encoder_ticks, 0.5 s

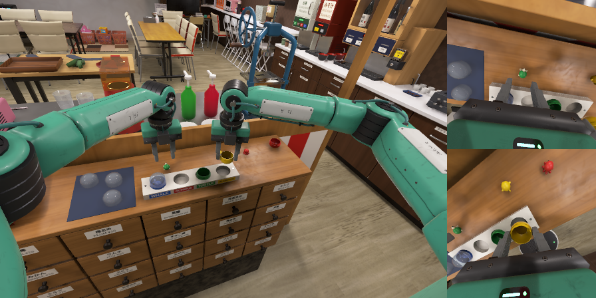R joints 91 36 -88 92 -90 92 -97, 635 -174 85, 1 -1 -100, -45 -89 0, 47. L joints 96 6 -101 57 -79 84 -137, 729 7 65, 0 0 -100, -10 -99 0, 41. Torso joints 646. Camera 183 110 525, 68 -40 -61, -45 -89 9
3084,2457,1046,3100,1025,3100,948,47,3137,2120,898,2694,1144,3007,494,41,646

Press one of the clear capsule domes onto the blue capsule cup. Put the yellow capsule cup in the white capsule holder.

3077,2447,1044,3097,1020,3094,883,44,3125,2109,896,2672,1136,2997,453,41,646
